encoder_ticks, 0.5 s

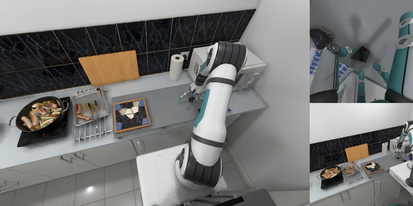R joints 30 46 94 0 40 -14, 557 -285 106, 0 0 -100, 96 -29 0, 67, tips 0 -42 146, 112 -36 129, 24 33 146, -24 33 146, -113 -37 129. Torso joints 861. Base. Camera 14 167 898, 57 -14 -81, -24 -97 0
2389,2575,3117,2051,2499,1893,67,0,-42,146,112,-36,129,24,33,146,-24,33,146,-113,-37,129,861,0,0,2048

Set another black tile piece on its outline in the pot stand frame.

2389,2603,3108,2051,2480,1893,42,0,-29,146,113,-37,129,16,22,146,-17,22,147,-113,-37,129,861,0,0,2048
